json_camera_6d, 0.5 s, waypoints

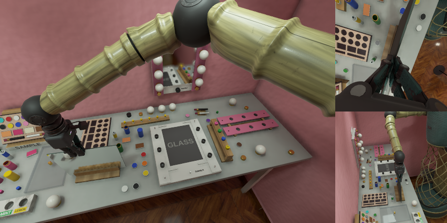R -356 158 603, 1 70 72, 15 71 -69, 4. Camera 1541, 0 -70 -72
{"arm": {"position": [-0.356, 0.158, 0.603], "rotation": [0.988, -0.119, 0.100, 0.155, 0.706, -0.691], "gripper": 0.004}}

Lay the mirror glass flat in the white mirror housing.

{"arm": {"position": [-0.347, 0.084, 0.534], "rotation": [0.989, -0.109, 0.096, 0.145, 0.705, -0.694], "gripper": 0.000}}
